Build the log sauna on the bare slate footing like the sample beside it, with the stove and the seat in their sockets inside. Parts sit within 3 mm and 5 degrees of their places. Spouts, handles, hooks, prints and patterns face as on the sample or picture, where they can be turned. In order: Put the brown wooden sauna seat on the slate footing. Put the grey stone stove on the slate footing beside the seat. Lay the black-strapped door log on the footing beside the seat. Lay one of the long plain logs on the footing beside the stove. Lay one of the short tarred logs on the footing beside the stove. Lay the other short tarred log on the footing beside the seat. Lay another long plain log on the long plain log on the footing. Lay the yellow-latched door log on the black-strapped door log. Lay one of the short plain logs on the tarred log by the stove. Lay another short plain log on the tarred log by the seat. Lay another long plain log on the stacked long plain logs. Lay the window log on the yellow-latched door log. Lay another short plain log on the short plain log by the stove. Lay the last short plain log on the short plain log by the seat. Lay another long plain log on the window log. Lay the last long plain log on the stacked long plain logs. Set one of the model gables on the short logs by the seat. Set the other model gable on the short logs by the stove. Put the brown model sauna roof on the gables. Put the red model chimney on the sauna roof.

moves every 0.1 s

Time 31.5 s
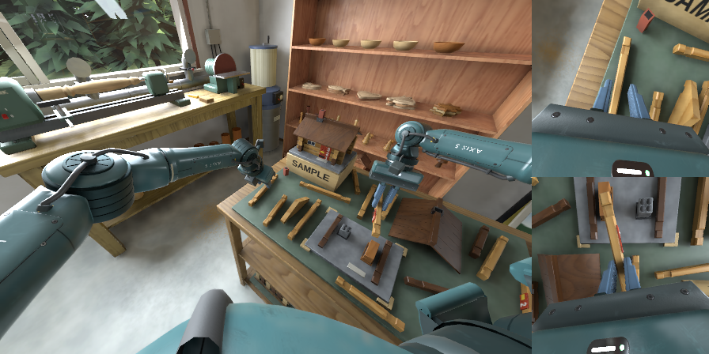C540 R586602337484594471411499547014e624540285 L500613375525589539585500447029e440543299

R486500486500482500500
R486500486499482500500
R486499486499483500500
R486499487500483501500
R486500487500482500500
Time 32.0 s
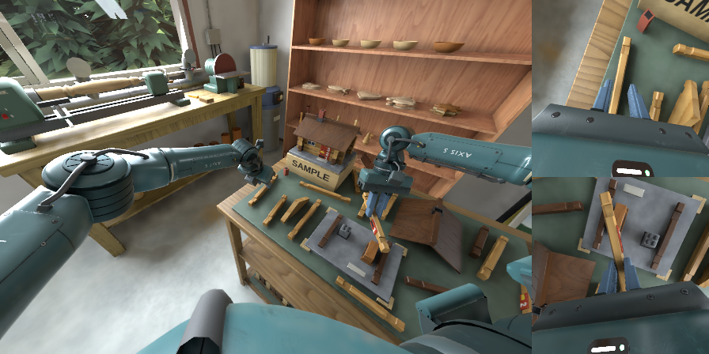C540 R578601330494594468401499514014e624540287 L500613375525589539585500447029e440543299

R486500486500482500500
R486500486500482500500
R486500487500483500500
R486500487499483500500
R486500487499483500500e495496508 Le500499500
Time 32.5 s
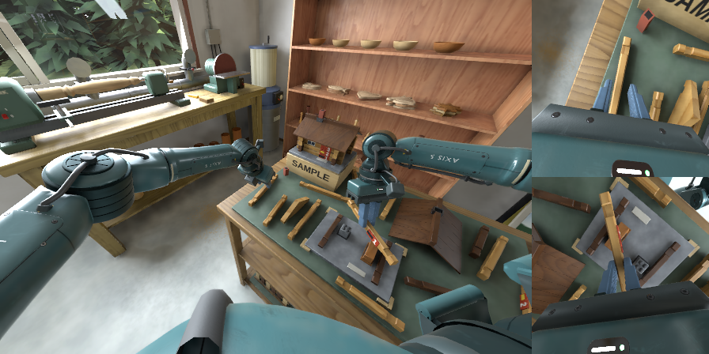C540 R570602322506594467402500480014e622540290 L500613375525589539585500447029e440543299

R486500487500482500500
R486500487500482500500
R486501486500482501500
R486501487500482501500
R486504487500483500500
